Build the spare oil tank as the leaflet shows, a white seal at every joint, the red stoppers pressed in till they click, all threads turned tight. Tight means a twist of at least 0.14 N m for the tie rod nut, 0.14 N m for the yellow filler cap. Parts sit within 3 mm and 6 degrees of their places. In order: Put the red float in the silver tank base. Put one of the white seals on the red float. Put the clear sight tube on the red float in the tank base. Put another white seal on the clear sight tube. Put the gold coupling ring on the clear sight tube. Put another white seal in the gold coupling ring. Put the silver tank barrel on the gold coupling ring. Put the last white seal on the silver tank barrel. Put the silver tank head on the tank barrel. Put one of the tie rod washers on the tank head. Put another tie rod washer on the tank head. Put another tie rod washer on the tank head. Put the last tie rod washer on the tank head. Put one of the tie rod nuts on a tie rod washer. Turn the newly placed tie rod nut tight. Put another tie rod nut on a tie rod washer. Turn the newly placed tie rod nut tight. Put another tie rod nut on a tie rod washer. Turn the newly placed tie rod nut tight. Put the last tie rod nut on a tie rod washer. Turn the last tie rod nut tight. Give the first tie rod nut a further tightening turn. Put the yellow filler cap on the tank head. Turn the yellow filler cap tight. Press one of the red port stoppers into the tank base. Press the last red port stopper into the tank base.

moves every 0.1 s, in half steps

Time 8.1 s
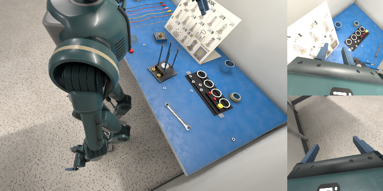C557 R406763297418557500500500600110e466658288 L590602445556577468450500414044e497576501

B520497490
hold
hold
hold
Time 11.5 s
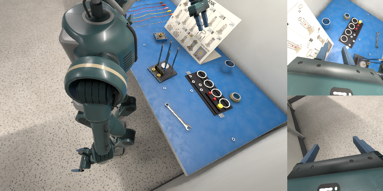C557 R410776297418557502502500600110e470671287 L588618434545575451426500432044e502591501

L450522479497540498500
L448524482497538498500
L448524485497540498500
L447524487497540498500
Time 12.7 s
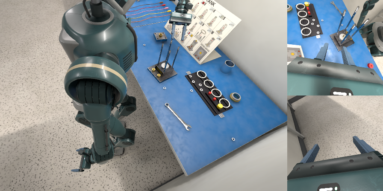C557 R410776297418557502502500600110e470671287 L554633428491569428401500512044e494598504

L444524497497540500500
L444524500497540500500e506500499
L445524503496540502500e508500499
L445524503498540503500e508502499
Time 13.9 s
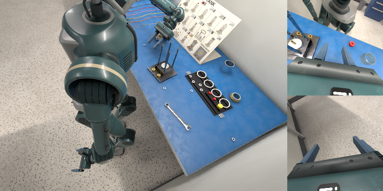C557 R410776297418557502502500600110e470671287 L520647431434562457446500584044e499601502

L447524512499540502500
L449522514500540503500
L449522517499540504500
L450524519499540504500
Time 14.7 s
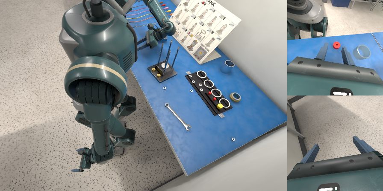C557 R410776297418557502502500600110e470671287 L499657439419558500499500600044e505605500

L464518517500532503500
L477510510499520502500
hold
L500500500500500500500
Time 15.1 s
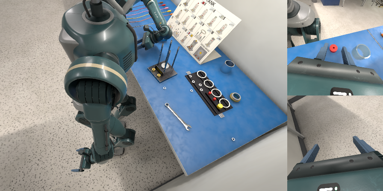C557 R410776297418557502502500600110e470671288 L495659440419557509512500599044e507606499

hold
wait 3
L487510500
L476520499
L477524500
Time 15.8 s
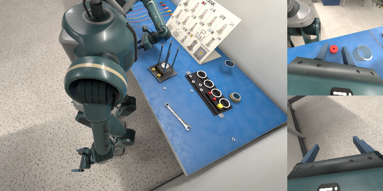C557 R410776297418557502502500600110e470671288 L493661440419557509511500599044e506606499

L487524500
L494522501
L497518500
L500512500
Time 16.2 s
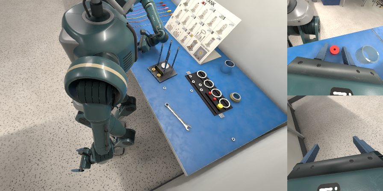C557 R410776297418557502502500600110e470671288 L491665440418557509511500599044e506608499

hold
hold
L500500500500500500480
hold
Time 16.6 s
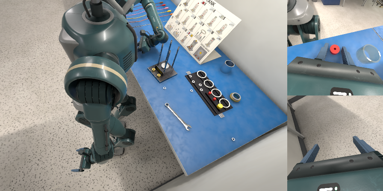C557 R410776297418557502502500600110e470671288 L491666440419557509511500599038e506608499

hold
hold
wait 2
L500498500500500500495
hold
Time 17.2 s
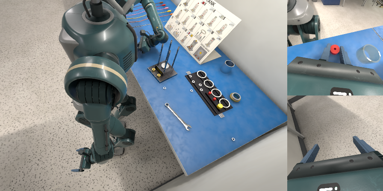C557 R410776297418557502502500600110e470671288 L491666440418557509511500599028e506608499

hold
hold
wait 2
L505480496500494500500
L510458490500486500500
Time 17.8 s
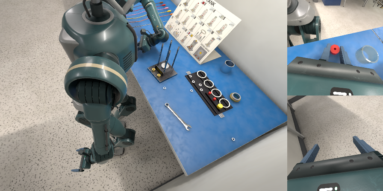C557 R410776297418557502502500600110e470671288 L491664440418557508510500600028e505608499

L519448482500474500500
L527450475500466500500
L534452473499460502500
L535454471499460502500
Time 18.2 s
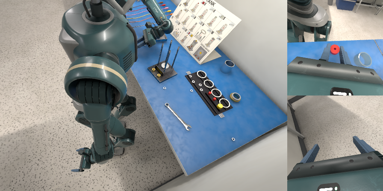C557 R410776297418557502502500600110e470671288 L497653435419557486484500599028e501604502

L535454471500460500500
L535454471500460500500
L535454471499460502500
L536454472499460502500
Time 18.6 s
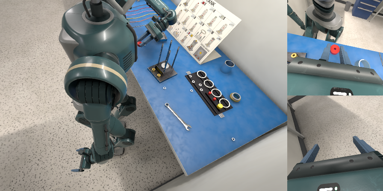C557 R410776297418557502502500600110e470671288 L505643429426557464456500590028e496601503

L538454471500460500500
L538454471500460500500
L539454472500460500500
L541454473499460502500
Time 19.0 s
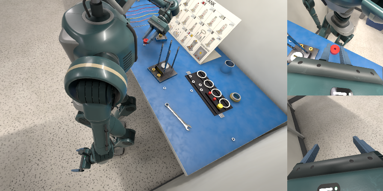C557 R410776297418557502502500600110e470671288 L512635424438558447435500576028e492599505

L540456475499460502500
L541456473500460500500
L541456473498460499500
L541456473498462499500
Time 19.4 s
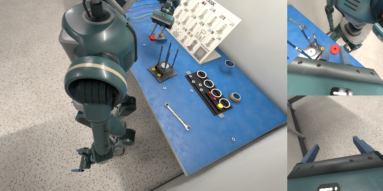C557 R410776297418557502502500600110e470671288 L520625418455558432416500554028e489598505

L542454475499460502500
L541456476499462502500
L539460479498464499500
L532466482498468499500
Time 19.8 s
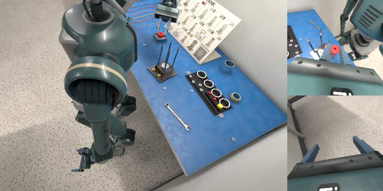C557 R410776297418557502502500600110e470671288 L529616413478558421404500527028e487597506

L520478487500480500500
hold
hold
hold
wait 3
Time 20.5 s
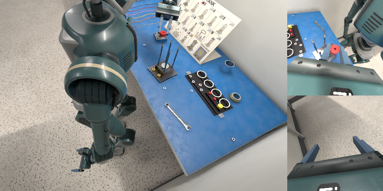C557 R410776297418557502502500600110e470671288 L531614411483558420402500521028e487596506

L520504480
L539508459e559490485
L552516446e577488479
L548522448e566490480
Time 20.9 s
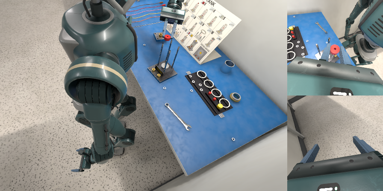C557 R410776297418557502502500600110e470671288 L538615405482557420402500521028e497595503

L530540468
L511556489
L502580501500498500500
L499596504
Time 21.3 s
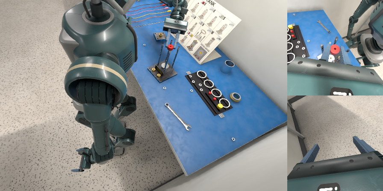C557 R410776297418557502502500600110e470671287 L542627400483557420402500521028e502597501

L499600502
L499592502
L499566502
L499542502
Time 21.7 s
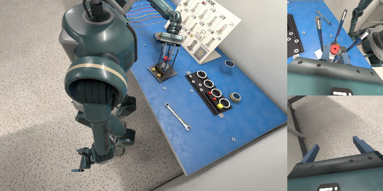C557 R410776297418557502502500600110e470671287 L541645401483557420402500521028e503602501

L500518500
L500506500
hold
hold
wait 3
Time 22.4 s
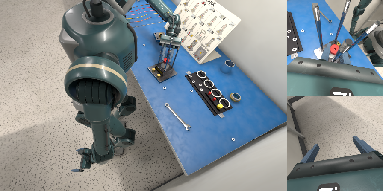C557 R410776297418557502502500600110e470671287 L541648401483557420402500521028e503603501

L503508500
L504518498
L502524497
L500526500501500498500
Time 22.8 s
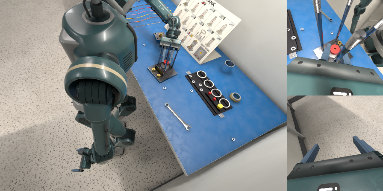C557 R410776297418557502502500600110e470671287 L542650400483557420402499521028e504604501

L500522500e503500500
L500516500e503498500
L500508500e505498496
hold
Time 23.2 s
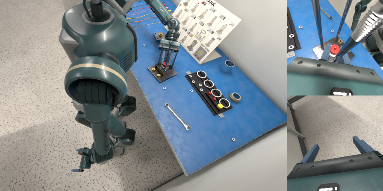C557 R410776297418557502502500600110e470671287 L541654400483557420402500521028e504604500

hold
hold
L500500500500500500510
L500500500500500500508
hold
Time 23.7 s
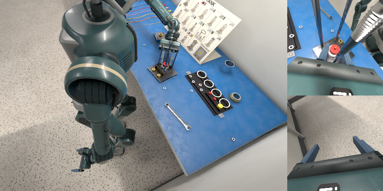C557 R410776297418557502502500600110e470671287 L541654400483557420402500521036e504604500

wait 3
L502486507
L504474518
L510466543
L516468568500500500527
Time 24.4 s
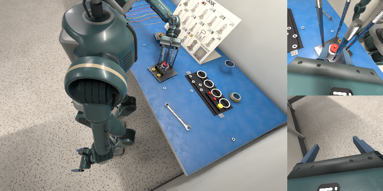C557 R410776297418557502502500600110e470671287 L542650405483557420402500521036e501602502

L528468585500496500500
L542472580497492500500
L569492541496482502500
L598514495494472501500
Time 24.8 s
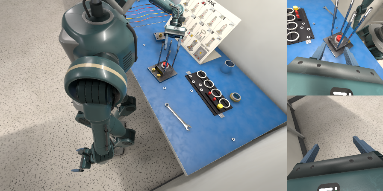C557 R410776297418557502502500600110e470671287 L551645419489556418401500514063e496601504

L609528463494466501500
L611530454493462500500e562512475
L608532449493462500500e563512470
L605534449494462498500e565518464
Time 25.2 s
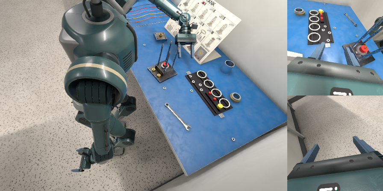C557 R410776297418557502502500600110e470671288 L571650412507553415400500492063e509604498

L604536447494462498500e562522462
L599534447492462497500e560522458
L580528456494470498500
L557522466497478498500
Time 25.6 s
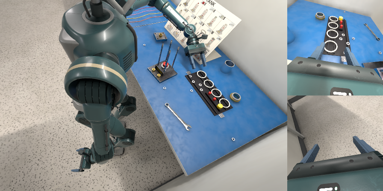C557 R410776297418557502502500600110e470671288 L594657401530548418406500465063e521608490

L530512480498486499500
L510504493498494499500
hold
hold
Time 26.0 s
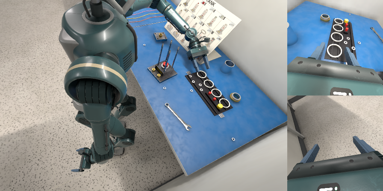C557 R410776297418557502502500600110e470671288 L598659398535547419408500460063e523609488

hold
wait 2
L500512490
L501524483
L501528486
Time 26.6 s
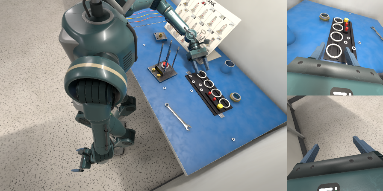C557 R410776297418557502502500600110e470671288 L597660397535547419408500460063e524611487

L501522496
L500512500
L500504500
hold
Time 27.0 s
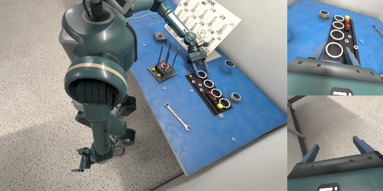C557 R410776297418557502502500600110e470671288 L598664396535547419408500460063e525613486

L500500500500500500483
L500500500
hold
hold
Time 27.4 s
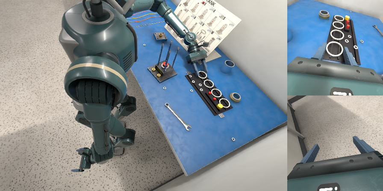C557 R410776297418557502502500600110e470671288 L598664396536547419408500460053e525613486

hold
hold
L496480499500504500500
L490458500500508500500
L478436503500520500500
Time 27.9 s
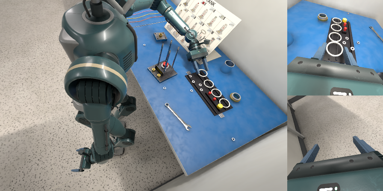C557 R410776297418557502502500600110e470671288 L597660396533547418407500462053e524611487

L464428505500530500500
L455424506500536500500
L451426505500538500500
L451424505500538500500e498470506
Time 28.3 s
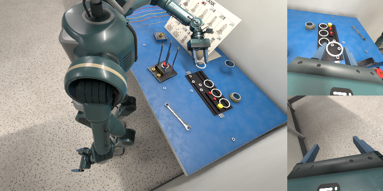C557 R410776297418557502502500600110e470671288 L588645397513547413401500485053e522606489

L450424507500538500500
L447428507502538501500
L444430510500538500500
L441432510499538502500
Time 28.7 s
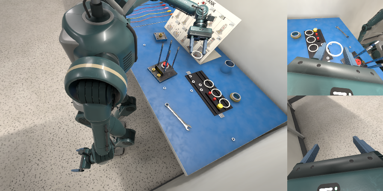C557 R410776297418557502502500600110e470671287 L577630399490547413401500512053e522600490

L437436512499538502500
L432444513500538500500
L428454515500538500500e495480504
L433468514500532500500
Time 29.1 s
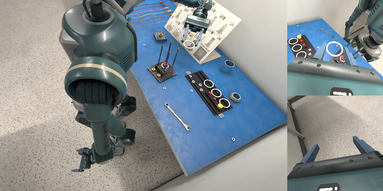C557 R410776297418557502502500600110e470671287 L561617402464547419409500541053e521597491

L446486511502524501500
L470496507
L489500501499504502500
hold
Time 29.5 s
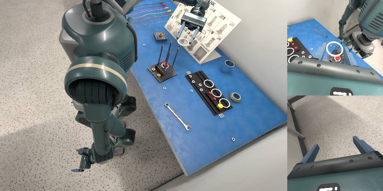C557 R410776297418557502502500600110e470671287 L556616403457547423412500548053e520596491

hold
hold
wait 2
L474500500
L447500500
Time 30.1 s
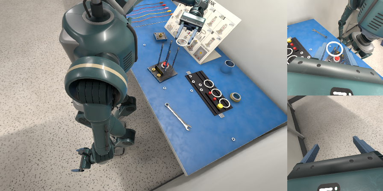C557 R410776297418557502502500600110e470671287 L553616403457547423412500548053e519596492

L429502501
L432508500
L454516500
L480526500500502500500
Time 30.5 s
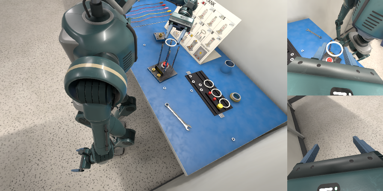C557 R410776297418557502502500600110e470671287 L541617403458547422412500548053e511597497

L497542500
L500556500
L501576498e499516502
L500594500e501520498
